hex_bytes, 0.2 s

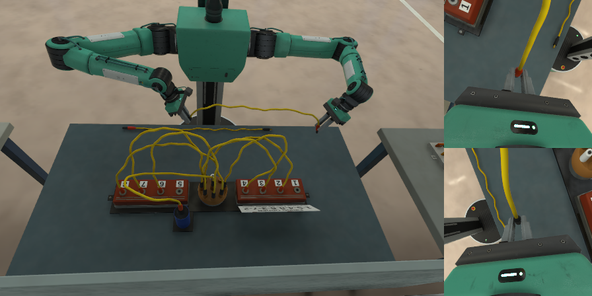R -94 772 696, 44 89 -8, -16 -1 -99, 14. L 491 778 691, -43 89 -13, -28 0 96, 14. Base. Camera 945, 6 81 58, 100 -7 0

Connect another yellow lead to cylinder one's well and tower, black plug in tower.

8718C584F72F9DF947FFF91770B8A68D59E26BBFFF800800800
